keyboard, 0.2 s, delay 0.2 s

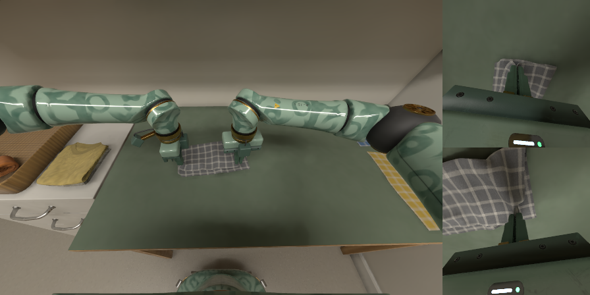R 59 418 294, -1 100 0, 99 1 13, 2. L -142 419 291, 1 100 -1, -11 1 99, 2. Base. Head 0 50. Camera 1253, 0 77 64, 100 0 0

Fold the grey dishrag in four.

R> d1 f5 s1 z15 L> d1 f6 s2 z10
